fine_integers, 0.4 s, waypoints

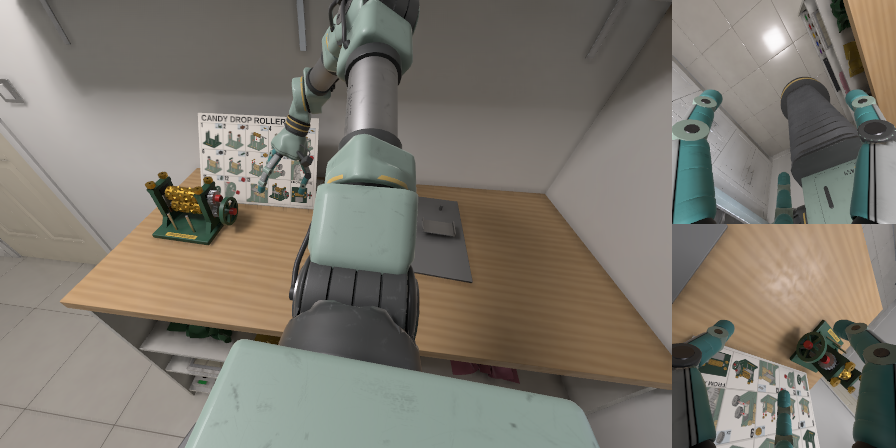R 305 -663 183, 37 21 -90, 90 17 41, 122, tips 0 -69 146, 60 34 147, -59 34 147. L 451 11 433, 0 0 -100, 0 -100 0, 142, tips 0 82 147, 71 -41 147, -71 -41 147. Base. Head -80 42. Camera 39 -86 583, 13 -73 -67, -98 -18 0
30528,-66275,18279,18222,22757,6099,12155,0,-6898,14628,5963,3422,14657,-5949,3415,14651,45135,1080,43303,-31403,-4,36,14210,0,8199,14658,7109,-4104,14653,-7108,-4103,14653,0,0,0,-13937,7340

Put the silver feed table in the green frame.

14654,-69436,14965,13056,26508,3672,12434,0,-6974,14608,6005,3464,14662,-6004,3455,14656,45177,1081,43288,-31401,-5,16,14210,0,8201,14657,7110,-4105,14653,-7109,-4104,14653,-2,3,-2,-13922,7340
